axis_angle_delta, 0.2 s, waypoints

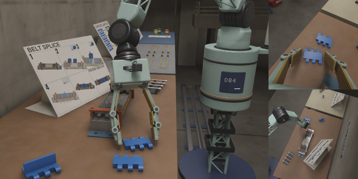R 816 -427 35, 48 20 -85, 39 -92 0, 102. Base. Camera 1524 -334 433, -94 -14 -32, -14 99 0

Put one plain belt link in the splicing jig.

position: 0.0 0.0 0.0; rotation: -0.12 -0.46 -0.88 0.1; gripper: 7.3
